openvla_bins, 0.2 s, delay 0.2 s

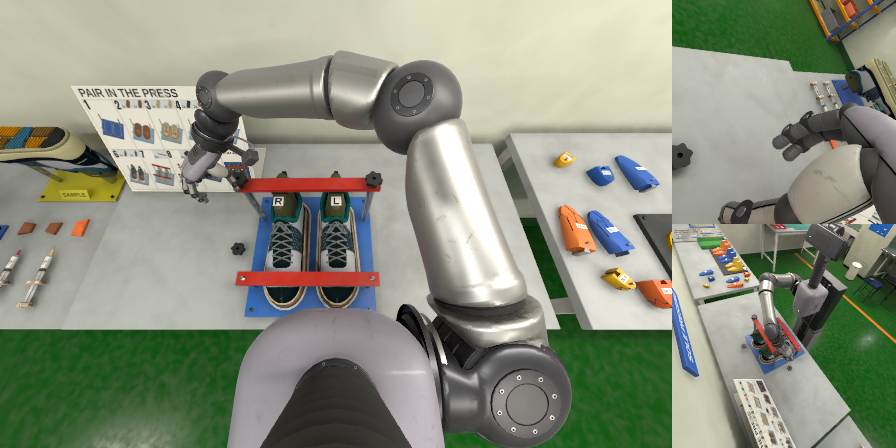R -257 -72 486, 0 42 91, -88 44 -20, 55, tips 23 3 104, 19 71 106, 5 70 105, -9 34 56. Base. Head 0 66. Camera 1441, 0 -41 -91

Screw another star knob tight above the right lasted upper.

142 125 130 127 125 120 151 125 127 128 128 128 128 128 128 128 128 128 128 128 128 128 128 128
